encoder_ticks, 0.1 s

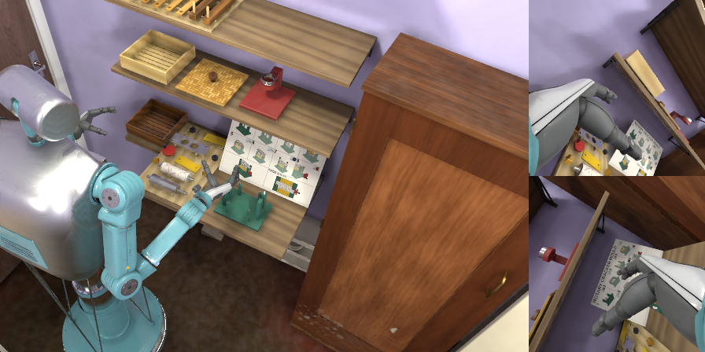R joints -26 3 24 132 40 -24 85, 395 -348 313, 86 48 14, 50 -81 -31, 96, tips 15 -12 123, 21 106 124, 4 106 125. L joints -15 32 -18 126 22 -2 92, 390 111 321, 35 -93 10, -93 -36 -5, 96, tips 15 12 123, 21 -106 124, 4 -106 125. Torso joints 486. Base. Camera -528 -825 1534, 60 20 -77, 41 -91 8
1749,2087,2324,3554,2507,1775,3013,96,15,-12,123,21,106,124,4,106,125,1882,2414,1839,3483,2299,2031,3100,96,15,12,123,21,-106,124,4,-106,125,486,0,0,2048

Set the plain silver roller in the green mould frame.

1750,2088,2324,3552,2506,1775,3014,96,15,-12,123,21,106,124,4,106,125,1971,2384,1786,3445,2272,1918,3068,90,15,4,124,21,-98,125,4,-97,125,486,0,0,2048
